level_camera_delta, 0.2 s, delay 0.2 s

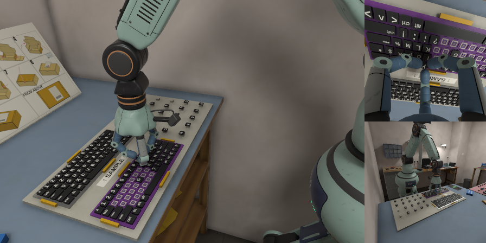R -113 405 497, 0 100 1, -62 0 -79, 13, tips 0 -15 133, 12 6 133, -13 7 133. Base. Camera 435, -1 52 85, 100 2 0

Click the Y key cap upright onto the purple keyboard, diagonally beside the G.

R492503461499462500487t500504498i493497495m506496496
